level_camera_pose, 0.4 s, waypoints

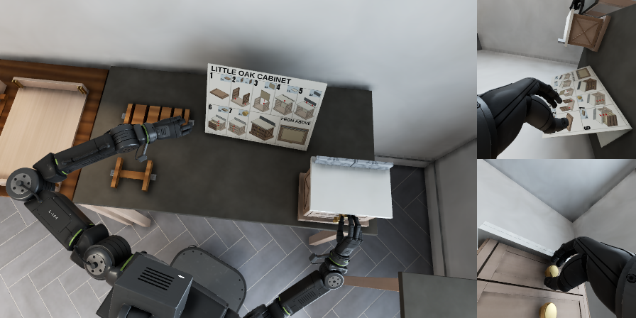R 359 1036 163, 10 0 99, 37 -93 -4, 28, tips 12 19 105, 20 59 105, 5 60 105, -8 34 55, -18 33 50. L -176 966 455, 35 71 61, -93 35 12, 28, tips 13 -19 104, 20 -59 105, 5 -60 106, -8 -34 55, -18 -33 50. Base. Camera 2087, 1 94 33, 100 -1 0
R590759291510500599537407496028t500500500i500500500m500500500r500500500l500500500 L456742364535571561407535512028t500500500i500500500m500500500r500500500l500500500 B500500500

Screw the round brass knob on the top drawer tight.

R590759291510500599537407497017t500507499i500496500m500495500l500500499 Lt500501500m500499500r500499500l501500499
